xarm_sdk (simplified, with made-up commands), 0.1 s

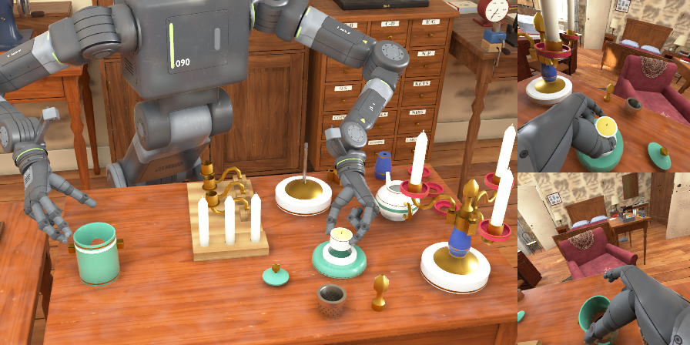R 347 -380 141, 53 57 -63, 76 -65 5, 96, tips 15 -12 123, 23 106 124, 6 106 125, -10 40 66, -21 39 60. L 558 100 72, 26 -70 -67, -94 -35 0, 24, tips 16 -20 124, 15 -74 125, 6 -45 63, -10 -43 56, -22 -41 51. Camera 1418 -586 856, -75 42 -51, 49 87 1
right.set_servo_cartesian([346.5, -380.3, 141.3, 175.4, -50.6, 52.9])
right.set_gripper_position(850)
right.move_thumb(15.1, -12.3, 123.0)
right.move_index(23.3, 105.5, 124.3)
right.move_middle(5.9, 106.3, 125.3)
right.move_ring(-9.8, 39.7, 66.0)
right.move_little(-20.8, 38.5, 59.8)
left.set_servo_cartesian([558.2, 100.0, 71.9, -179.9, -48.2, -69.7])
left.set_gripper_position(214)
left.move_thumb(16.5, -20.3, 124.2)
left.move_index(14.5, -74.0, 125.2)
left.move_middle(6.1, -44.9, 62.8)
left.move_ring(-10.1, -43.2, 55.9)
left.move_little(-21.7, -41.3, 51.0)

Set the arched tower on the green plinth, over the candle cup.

right.set_servo_cartesian([327.4, -381.0, 135.6, 179.3, -48.0, 49.9])
right.move_thumb(14.9, -12.0, 123.1)
right.move_index(23.1, 105.6, 124.3)
right.move_ring(-9.8, 39.8, 65.7)
right.move_little(-20.5, 38.5, 59.8)
left.set_servo_cartesian([558.4, 100.0, 72.1, -180.3, -47.9, -69.5])
left.set_gripper_position(80)
left.move_thumb(18.1, -38.4, 120.1)
left.move_index(17.5, -56.7, 121.6)
left.move_middle(6.1, -45.0, 62.8)
left.move_ring(-10.2, -43.5, 55.6)
left.move_little(-21.3, -41.3, 51.1)
